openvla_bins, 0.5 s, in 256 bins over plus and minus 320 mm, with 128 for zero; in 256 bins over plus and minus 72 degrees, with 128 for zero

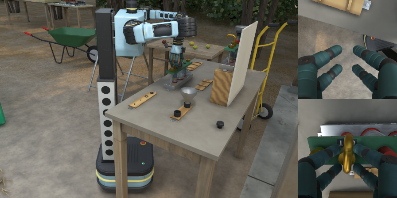R 174 -219 1526, -3 89 45, 54 -37 75, 18, tips 18 -17 131, 19 17 131, -19 17 131, -19 -17 131. L 233 -414 1858, -3 89 45, -30 42 -86, 16, tips 18 16 131, 19 -16 131, -19 -16 131, -19 16 131. Base. Camera 1481, 3 -89 -46

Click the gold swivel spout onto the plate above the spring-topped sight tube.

131 125 124 128 128 128 35 128 128 128 128 127 128 128 128 128 128 129 128 128 128 128 128 128 128 36 128 128 128 128 128 128 128 128 128 128 128 128 128 128 128
